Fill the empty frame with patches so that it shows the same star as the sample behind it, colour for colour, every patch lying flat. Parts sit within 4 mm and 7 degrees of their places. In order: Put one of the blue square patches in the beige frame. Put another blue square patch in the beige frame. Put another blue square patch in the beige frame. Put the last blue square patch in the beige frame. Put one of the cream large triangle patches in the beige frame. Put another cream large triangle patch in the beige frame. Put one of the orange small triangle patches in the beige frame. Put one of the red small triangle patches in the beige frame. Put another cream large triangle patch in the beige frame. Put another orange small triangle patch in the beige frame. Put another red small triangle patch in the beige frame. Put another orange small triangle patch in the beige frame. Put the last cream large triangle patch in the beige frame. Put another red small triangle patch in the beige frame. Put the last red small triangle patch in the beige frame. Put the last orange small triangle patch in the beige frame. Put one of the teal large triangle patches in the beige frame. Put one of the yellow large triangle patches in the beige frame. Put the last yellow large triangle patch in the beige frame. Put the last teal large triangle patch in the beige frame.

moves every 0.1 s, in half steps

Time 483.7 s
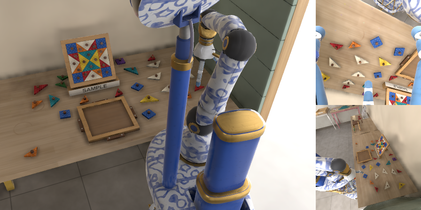C541 R554713546500600501404500473142t500418647i571541647m429541647e563631468

hold
R500502500500514500500t500506500i495497500m505497500
R500504500499536498500t500512500i490494500m510494500
R500504500497536500500t500511500i490494500m510494500
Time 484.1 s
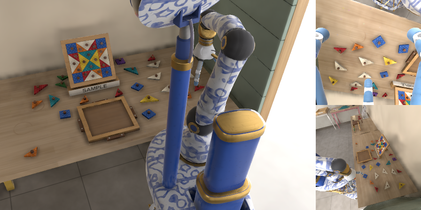C541 R554714546500600501401500485135t500424647i565538647m435538647e562631468

Rt500509499i491495499m509495499
R500500500500504500500t500506500i491495500m509495500
R500500500t500505500i490495500m510495500
Rt500506500i490494500m510494500
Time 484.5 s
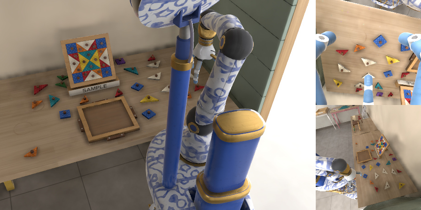C541 R554714546500600500400500493107t500435647i552530647m448530647e561630468

Rt500507500i490494500m510494500
R500496500t500508500i490494500m510494500
R500486500t500508500i490494500m510494500e500486500
R500470500t500508500i490494500m510494500e500468500
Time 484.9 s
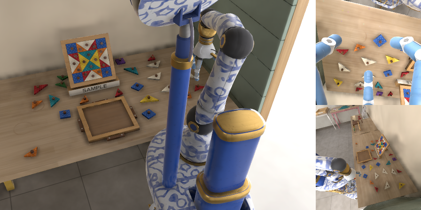C541 R554712547500600500400500493083t500445647i540523647m460523647e561630468

R500456500t500508500i490494500m510494500e500458500
R500446500t500509500i489494500m511494500e503458498
R500448500t500510500i489494500m511494500e502458499
R500456500t500512500i489494500m511494500e500458500
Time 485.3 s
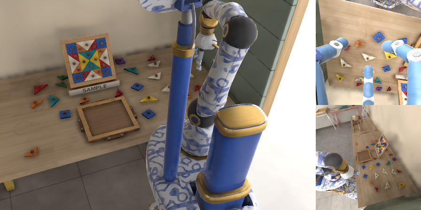C541 R554701546500600500400500493056t500456647i528516647m472516647e561621468

R500460500t500512500i495497500m505497500e498458501
R500460500t500512500i495497500m505497500e500458500
R500460500t500513500i496498500m504498500e500458500
R500468500t500503499i495497498m505497498e498458504
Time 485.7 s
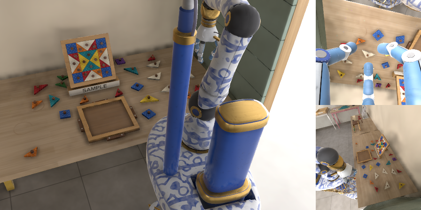C541 R554693546500600500400500493039t500470647i522513647m478513647e561611468

R500482500t500501500i499499500m501499500e498470504
Rt500504500
Rt500513496i487492494m513492494
Rt500501500i499500500m501500500
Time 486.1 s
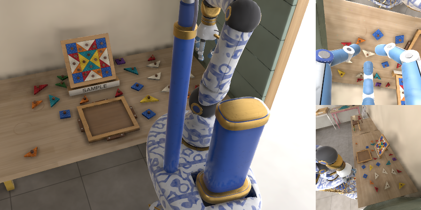C541 R554691546500600500400500493022t500479645i515509644m485509644e561608468

Rt500500501i502501501m498501501
Rt500497502
B502502507
B505507522
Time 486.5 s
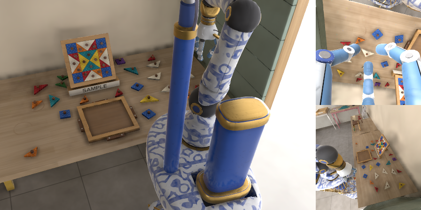C541 R552691547500600500400500491031t500476647i520512647m480512647e561608469

R498500501 B508512536
B510514540
B508511532
B503505516
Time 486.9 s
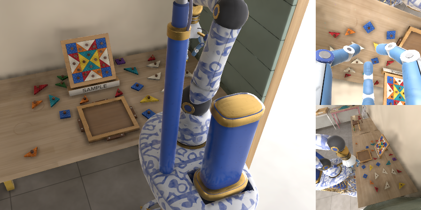C541 R537691549500600500402500481031t500476647i521512647m479512647e554608472

hold
hold
hold
hold
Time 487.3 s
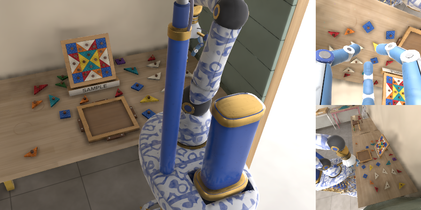C541 R537691548500600500402500481031t500476647i521512647m479512647e553608472

hold
R498522501
R496548505500498500500
R492576509
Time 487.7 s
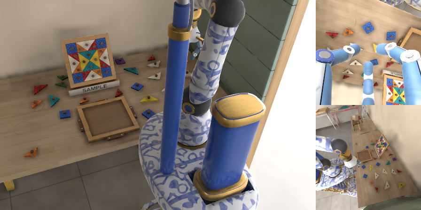C541 R536698549500600500402500480031t500476647i521512647m479512647e551607474

R490598510500496500500
R487610510500496500500
R488612511501496502500
R491612512501496502500
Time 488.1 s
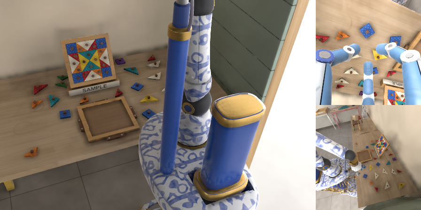C541 R534722551500600499403500478032t500476647i521512647m479512647e531607487

R491612512501496502500
R490612510501496502500
R490612510
R490610510504496502500
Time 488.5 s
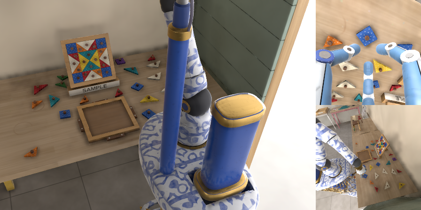C541 R532743554500600499403500475032t500476647i521512647m479512647e515616507

R489606508e484554589
R492582506501498502500
R494554505501498502500
R496526501
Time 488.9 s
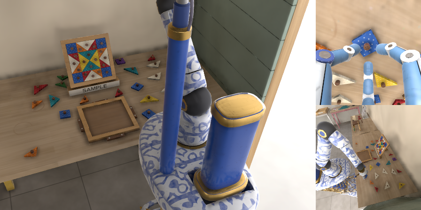C541 R531762555500600499404500473032t500476647i521512647m479512647e513626523

hold
hold
hold
R505518504t500503500i497499500m503499500
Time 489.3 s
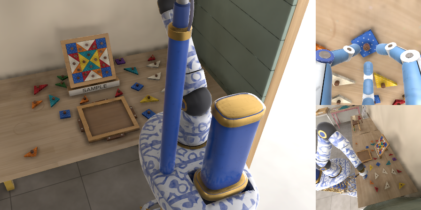C541 R530762555500600500404500473031t500476647i521512647m479512647e514627523

R506534505t500505500i495498500m505497500
R504530505t500505500i495497500
R501518502t500505500i495497500m505497500
R499508498t500505500i495497500m505497500
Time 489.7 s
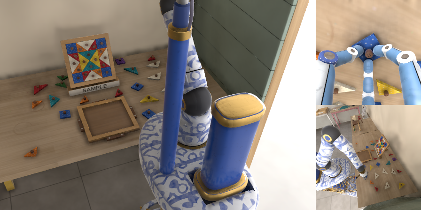C541 R531768556500600500404500473019t500482647i515509647m485509647e516630529

R500504500t500505500i495497500m505497500
Rt500505500i495497500m505497500
Rt500505500i499499500m505497500
Rt500501500i500500499m505497499
R500500500t500503498i494497497m505498497
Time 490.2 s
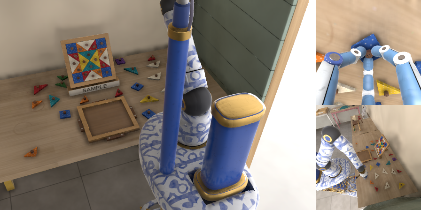C541 R531768556500600500404500473011t500487647i513507648m489506648e516631529

R502492499t500507496i488493494m509495494
R502482499t500510495i485491492m511494493
R500472500t500508496i488493494m509495495
R497464500500498500500i489494494
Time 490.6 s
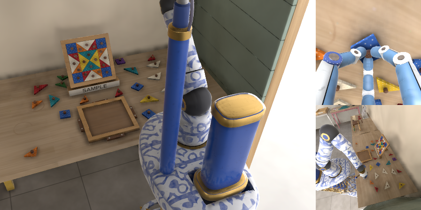C541 R531765556500600500404500473008t500487646i511506647m490505646e516628526

R480458487500492500500
R458458474500486500500i489493494e471470442
R428472457500476500500t500509496i488492493m511494494
R404490445499468498500t500510495i486491492m512493493
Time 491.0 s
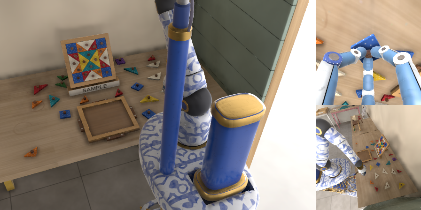C541 R522757551499600501407500463008t500487646i511507647m490505646e511622515

R394500439499466498500m513493492
R392500436500466500500i486491491
R393498437498466501500e455496446
R395500436498464501500t500511495e454500445
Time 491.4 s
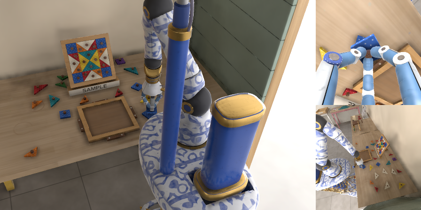C541 R502757539500600501418501443008t500487646i511506647m491505646e501621503

R393500437498464501500e456504445
R398500441498466501500
R422508453498474501500
R449514468500484503500
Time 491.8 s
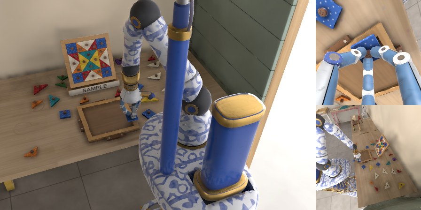C541 R478758526501600500436500423008t500488646i511506647m490505646e492622493

R474510485500492503500
hold
hold
hold
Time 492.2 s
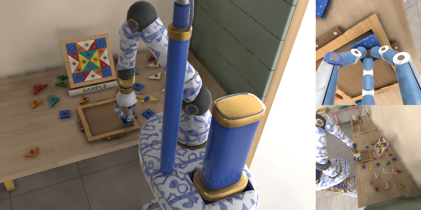C541 R474759524500600500439500421008t500488646i511506647m490505646e490623492

hold
hold
R500504503
R500510503500500497500
